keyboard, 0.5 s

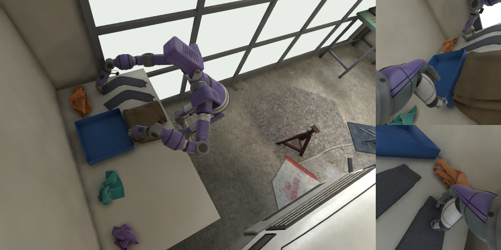R -463 1453 1054, -1 100 -1, -66 -1 -75, 36, tips 15 22 124, 21 72 125, 4 73 125, -12 72 121. L -142 1305 602, -16 99 4, 95 17 -27, 51, tips 15 -14 124, 21 -80 126, 4 -80 126, -12 -81 122. Base. Camera 1469, 13 87 47, 99 -15 0

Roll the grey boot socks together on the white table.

R> d2 f1 w3 x36 thumb 3 28 -9 index 0 -20 -5 middle 1 -14 -2 ring 0 -5 0
